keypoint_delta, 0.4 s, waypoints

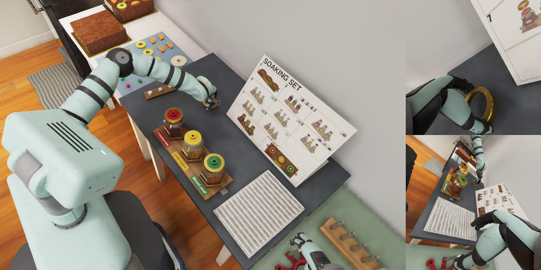R 257 692 78, 0 100 0, -9 0 100, 67, tips 13 0 104, 20 79 106, 6 79 106. L 54 864 724, 0 100 0, -35 0 -94, 63, tips 12 -1 105, 20 -76 106, 5 -76 105. Base. Camera 1745, 2 84 54, 100 -2 0

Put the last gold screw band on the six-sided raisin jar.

R500500500500500495500500504t500500500i500500500m500501500 L465411387508500514493500487t502476499i499514500m500510499 B500500500
